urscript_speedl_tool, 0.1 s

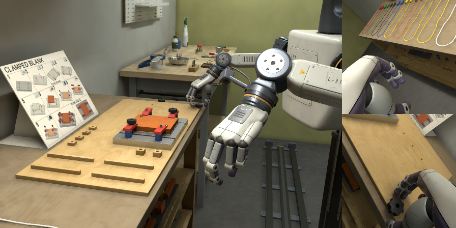R 139 464 1718, -4 100 -1, -95 -4 -31, 46, tips 15 17 124, 24 77 125, 6 77 126, -10 40 66, -21 39 59. L 111 328 703, -4 100 -1, 73 4 68, 32, tips 15 -23 124, 23 -70 126, 6 -70 125, -10 -40 66, -22 -39 59. Base. Camera 494, 1 29 96, 100 -3 0

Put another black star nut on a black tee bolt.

speedl(in_tool([0.000, 0.000, 0.000, 0.00, 0.00, 0.00]), a=5) # right
rq_move(185) # right
set_thumb([0.004, 0.031, -0.005]) # right
set_index([0.000, -0.016, -0.005]) # right
set_middle([0.000, -0.015, -0.005]) # right
set_ring([0.000, 0.000, 0.000]) # right
set_little([0.000, 0.000, 0.000]) # right
speedl(in_tool([0.000, 0.000, 0.000, 0.00, 0.00, 0.00]), a=5) # left
rq_move(171) # left
set_thumb([0.000, 0.000, 0.000]) # left
set_index([0.000, 0.000, 0.000]) # left
set_middle([0.000, 0.000, 0.000]) # left
set_ring([0.000, 0.000, 0.000]) # left
set_little([0.000, 0.000, 0.000]) # left
set_base([0.000, 0.000, 0.00])
